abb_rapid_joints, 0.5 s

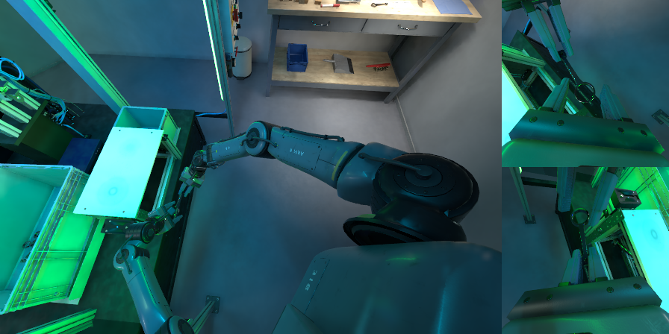R joints 61 15 -130 37 10 36 -149, 600 -83 49, 18 72 -67, 81 28 51, 16. L joints 29 -5 -7 45 -46 -48 109, 570 3 51, 17 -53 -83, -82 39 -42, 59. Torso joints 544. Base. Camera 194 -50 895, 24 -34 -91, -82 -57 0
T_ROB_R: MoveAbsJ [61.2,14.6,-129.7,37.1,9.8,36.1,-148.7], vmax, fine, tool0;
T_ROB_R: g_MoveTo 16.2;
T_ROB_L: MoveAbsJ [28.9,-4.8,-6.6,44.7,-45.9,-47.8,109.0], vmax, fine, tool0;
T_ROB_L: g_MoveTo 59.0;
Set_torso [544.4];
Set_base [0.0,0.0,0.0];

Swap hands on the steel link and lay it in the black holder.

T_ROB_R: MoveAbsJ [61.2,14.6,-129.7,37.1,9.8,36.2,-148.7], vmax, fine, tool0;
T_ROB_R: g_MoveTo 0.0;
T_ROB_L: MoveAbsJ [29.1,-4.8,-6.6,44.1,-46.0,-47.6,108.6], vmax, fine, tool0;
T_ROB_L: g_MoveTo 19.0;
Set_base [0.0,0.1,0.0];
